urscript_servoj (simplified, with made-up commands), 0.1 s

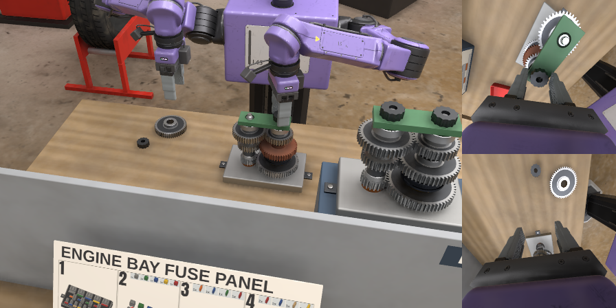R joints 138 54 69 105 -14 -126 5, 441 -233 1021, 0 0 -100, -100 2 0, 62. L joints 106 22 101 87 -24 -138 -129, 479 43 994, 0 0 -100, -94 -34 0, 44. Torso joints 597. Base. Camera 1388 95 1662, -74 -14 -66, -18 98 -1
right: servoj([2.4016, 0.9347, 1.2095, 1.8302, -0.2520, -2.2030, 0.0921])
right: rq_move(86)
left: servoj([1.8473, 0.3835, 1.7697, 1.5212, -0.4115, -2.4005, -2.2521])
left: rq_move(135)
set_torso([0.597])
set_base([0.000, 0.000, 0.0000])

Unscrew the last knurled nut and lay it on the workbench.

right: servoj([2.4008, 0.9337, 1.2094, 1.8289, -0.2521, -2.2029, 0.0916])
left: servoj([1.8474, 0.3819, 1.7708, 1.5170, -0.4093, -2.4040, -2.2605])
left: rq_move(244)
set_base([0.000, 0.000, 0.0003])
